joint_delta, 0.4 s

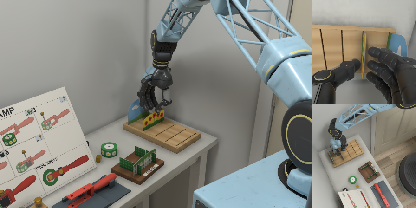R joints 12 59 -4 73 11 42 -36, 885 -201 114, 11 3 -99, 96 24 12, 12, tips 0 -19 176, 30 16 178, 0 17 178, -30 17 178. Torso joints 610. Camera -268 657 812, 72 -54 -43, -59 -81 3

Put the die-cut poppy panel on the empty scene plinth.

R502505501493500496499501t500500500i500500500m500501500r500499500
